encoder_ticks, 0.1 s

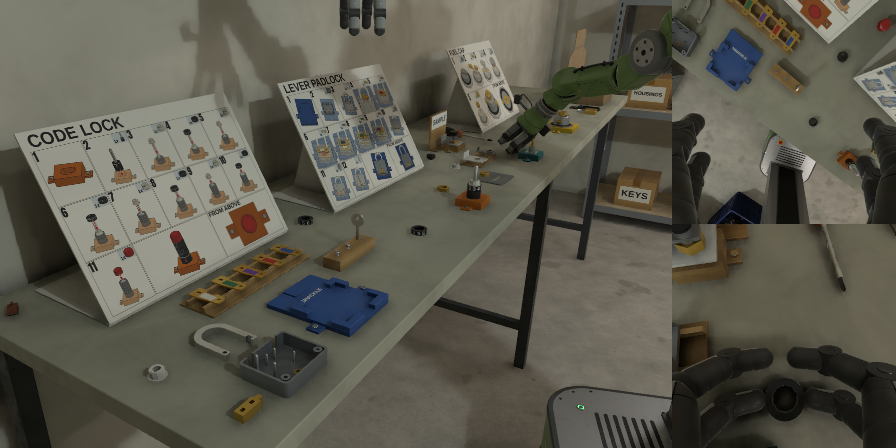R joints 60 -30 63 43 41 -52 57, 376 -550 12, 54 -29 -79, -47 -88 0, 9, tips 18 -15 130, 18 10 131, -18 23 130, -18 -23 130. L joints 8 57 45 12 119 149 -141, 671 280 404, 0 0 -100, 31 -95 0, 126, tips 18 74 147, 18 -74 147, -18 -74 147, -18 74 147. Torso joints 826. Base. Camera 494 1205 455, 21 -90 -38, -97 -23 0
2736,1702,2762,2533,2520,1453,2695,9,18,-15,130,18,10,131,-18,23,130,-18,-23,130,2137,2692,2561,2181,3403,3738,447,126,18,74,147,18,-74,147,-18,-74,147,-18,74,147,826,0,0,2048

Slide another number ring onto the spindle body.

2736,1703,2760,2532,2521,1455,2693,3,18,-13,130,18,5,131,-18,24,131,-18,-23,130,2137,2693,2560,2181,3403,3738,447,126,18,74,147,18,-74,147,-18,-74,147,-18,74,147,826,0,0,2048
